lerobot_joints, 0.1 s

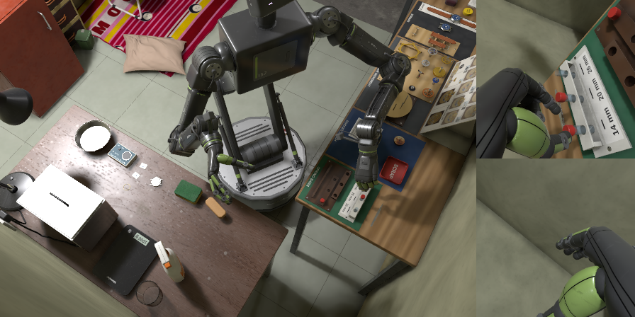R joints 21 33 12 139 20 -72 104, 492 -299 1216, 84 54 -7, 54 -84 6, 96, tips 15 -12 123, 21 106 124, 4 106 125, -13 107 122, -28 104 102. L joints 54 44 -68 104 35 -58 8, 552 170 877, 31 29 -91, -69 72 -1, 13, tips 15 -27 125, 15 -67 125, 6 -43 72, -10 -41 64, -22 -40 56. Torso joints 434. Base. Camera 946 -460 2338, -42 15 -90, 40 92 -3
{"right_j1.pos": 20.8, "right_j2.pos": 32.5, "right_j3.pos": 12.4, "right_j4.pos": 139.3, "right_j5.pos": 20.5, "right_j6.pos": -72.4, "right_j7.pos": 104.2, "right_grip.pos": 100, "right_thumb_x.pos": 14.9, "right_thumb_y.pos": -12.0, "right_thumb_z.pos": 123.1, "right_index_x.pos": 21.1, "right_index_y.pos": 105.6, "right_index_z.pos": 124.2, "right_middle_x.pos": 3.9, "right_middle_y.pos": 106.3, "right_middle_z.pos": 125.3, "right_ring_x.pos": -12.5, "right_ring_y.pos": 106.7, "right_ring_z.pos": 121.6, "right_little_x.pos": -28.1, "right_little_y.pos": 104.4, "right_little_z.pos": 102.2, "left_j1.pos": 54.4, "left_j2.pos": 44.0, "left_j3.pos": -67.6, "left_j4.pos": 103.5, "left_j5.pos": 35.4, "left_j6.pos": -57.9, "left_j7.pos": 7.8, "left_grip.pos": 13, "left_thumb_x.pos": 15.0, "left_thumb_y.pos": -27.2, "left_thumb_z.pos": 124.5, "left_index_x.pos": 15.0, "left_index_y.pos": -67.3, "left_index_z.pos": 125.4, "left_middle_x.pos": 6.3, "left_middle_y.pos": -42.8, "left_middle_z.pos": 71.7, "left_ring_x.pos": -10.2, "left_ring_y.pos": -40.8, "left_ring_z.pos": 63.6, "left_little_x.pos": -21.6, "left_little_y.pos": -39.9, "left_little_z.pos": 56.4, "t1.pos": 433.5, "forward.pos": 0.0, "left.pos": 0.0, "turn_left.pos": 0.0}

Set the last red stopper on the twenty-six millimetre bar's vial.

{"right_j1.pos": 20.8, "right_j2.pos": 32.5, "right_j3.pos": 12.4, "right_j4.pos": 139.2, "right_j5.pos": 20.5, "right_j6.pos": -72.3, "right_j7.pos": 104.2, "right_grip.pos": 100, "right_thumb_x.pos": 14.9, "right_thumb_y.pos": -12.0, "right_thumb_z.pos": 123.1, "right_index_x.pos": 21.1, "right_index_y.pos": 105.6, "right_index_z.pos": 124.3, "right_middle_x.pos": 3.9, "right_middle_y.pos": 106.3, "right_middle_z.pos": 125.3, "right_ring_x.pos": -12.6, "right_ring_y.pos": 106.7, "right_ring_z.pos": 121.6, "right_little_x.pos": -28.1, "right_little_y.pos": 104.3, "right_little_z.pos": 102.2, "left_j1.pos": 53.9, "left_j2.pos": 37.7, "left_j3.pos": -68.4, "left_j4.pos": 103.7, "left_j5.pos": 30.5, "left_j6.pos": -62.6, "left_j7.pos": 11.8, "left_grip.pos": 14, "left_thumb_x.pos": 15.0, "left_thumb_y.pos": -27.6, "left_thumb_z.pos": 124.5, "left_index_x.pos": 14.5, "left_index_y.pos": -66.4, "left_index_z.pos": 125.2, "left_middle_x.pos": 6.2, "left_middle_y.pos": -43.7, "left_middle_z.pos": 74.3, "left_ring_x.pos": -10.2, "left_ring_y.pos": -40.8, "left_ring_z.pos": 65.6, "left_little_x.pos": -21.6, "left_little_y.pos": -39.6, "left_little_z.pos": 58.0, "t1.pos": 433.5, "forward.pos": -0.1, "left.pos": 0.1, "turn_left.pos": 0.0}
